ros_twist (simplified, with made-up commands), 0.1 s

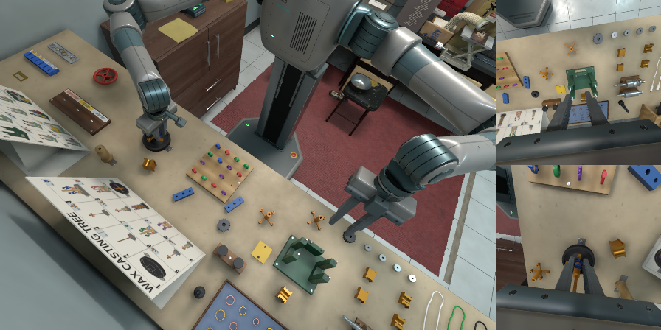R 624 -197 926, -4 -22 -97, 100 0 -4, 21. L 604 454 1120, 26 0 -97, 0 100 0, 35. Base. Camera 906 287 1696, -44 -18 -88, -58 81 12

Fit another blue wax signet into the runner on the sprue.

right_twist: {linear: {x: 0.002, y: -0.001, z: -0.009}, angular: {x: 0.00, y: 0.00, z: 0.00}}
right_gripper: {position: 0.000}
left_twist: {linear: {x: 0.000, y: 0.000, z: 0.000}, angular: {x: 0.00, y: 0.00, z: 0.00}}
left_gripper: {position: 0.035}
cmd_vel: {linear: {x: 0.000, y: 0.000}, angular: {z: 0.00}}
